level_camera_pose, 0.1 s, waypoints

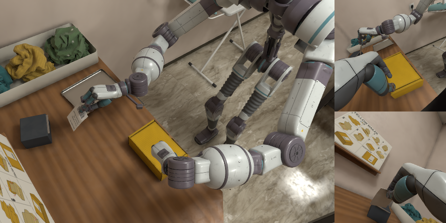R -257 920 631, -74 59 -32, -54 -81 -24, 0, tips 21 49 153, 25 64 155, 9 55 79. L 88 963 436, 15 98 14, 65 0 -76, 8, tips 22 -38 153, 23 -78 154, 8 -54 92. Base. Camera 1895, 8 82 57, 100 -10 0
R436730408426559468446419476000t500500500i500500500m500500500 L522741359515598514565500424008t500500500i500500500m500500500 B500500500

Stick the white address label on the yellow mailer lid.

R449730405426559467446419476000t502512496i502487495m500499501 L522740359515598514565500424011t500502501i500498501m501501500 B499500500
